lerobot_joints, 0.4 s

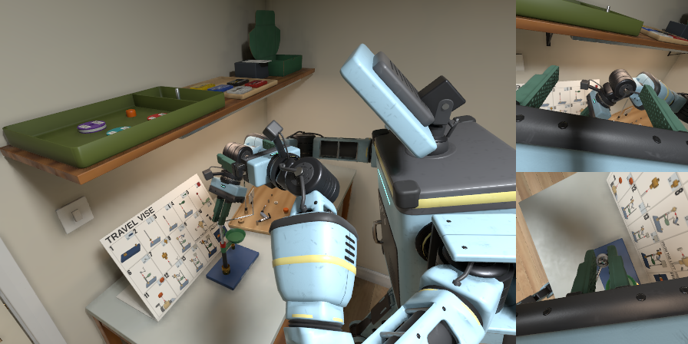R joints 97 17 -73 78 -97 73 -3, 575 14 248, 23 45 -86, 89 -46 0, 16. L joints 95 52 -46 132 56 -53 -133, 450 105 526, 73 -67 -7, -68 -74 1, 110. Torso joints 495. Base. Camera 294 649 782, 20 -85 -48, -98 -21 -4
{"right_j1.pos": 96.8, "right_j2.pos": 17.1, "right_j3.pos": -73.1, "right_j4.pos": 78.4, "right_j5.pos": -97.0, "right_j6.pos": 73.1, "right_j7.pos": -3.5, "right_grip.pos": 15, "left_j1.pos": 94.8, "left_j2.pos": 52.1, "left_j3.pos": -46.5, "left_j4.pos": 132.4, "left_j5.pos": 56.0, "left_j6.pos": -52.8, "left_j7.pos": -132.8, "left_grip.pos": 100, "t1.pos": 495.3, "forward.pos": 0.0, "left.pos": 0.0, "turn_left.pos": 0.0}

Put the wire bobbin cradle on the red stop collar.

{"right_j1.pos": 95.5, "right_j2.pos": 17.6, "right_j3.pos": -73.6, "right_j4.pos": 79.0, "right_j5.pos": -97.7, "right_j6.pos": 72.0, "right_j7.pos": -3.5, "right_grip.pos": 0, "left_j1.pos": 94.8, "left_j2.pos": 52.0, "left_j3.pos": -46.5, "left_j4.pos": 132.4, "left_j5.pos": 56.0, "left_j6.pos": -52.8, "left_j7.pos": -132.8, "left_grip.pos": 100, "t1.pos": 495.3, "forward.pos": 0.0, "left.pos": 0.0, "turn_left.pos": 0.0}
